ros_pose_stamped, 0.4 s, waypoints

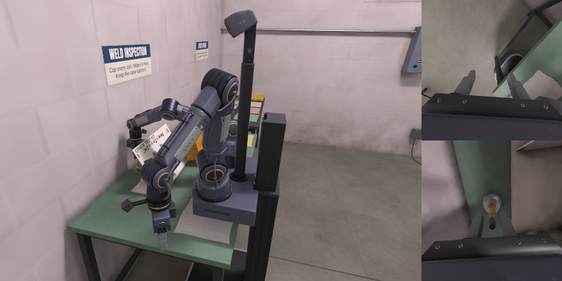R 627 -170 101, 0 0 -100, -100 1 0, 33. L 140 499 238, 0 0 -100, 52 -85 0, 66. Base. Camera -132 993 804, 22 -89 -40, -97 -25 2
right_pose: {position: {x: 0.6269, y: -0.1700, z: 0.1014}, orientation: {x: 0.705, y: -0.709, z: -0.001, w: 0.001}}
right_gripper: {position: 0.0334}
left_pose: {position: {x: 0.1400, y: 0.4989, z: 0.2379}, orientation: {x: 0.963, y: 0.271, z: -0.001, w: 0.001}}
left_gripper: {position: 0.0657}
base: {forward: 0.0000, left: 0.0000, turn_left: 0.000}

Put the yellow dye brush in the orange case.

right_pose: {position: {x: 0.6264, y: -0.1698, z: 0.0652}, orientation: {x: 0.705, y: -0.709, z: -0.001, w: -0.001}}
left_pose: {position: {x: 0.1401, y: 0.4987, z: 0.2380}, orientation: {x: 0.963, y: 0.271, z: -0.001, w: 0.001}}
left_gripper: {position: 0.0662}
base: {forward: -0.0002, left: -0.0001, turn_left: 0.000}
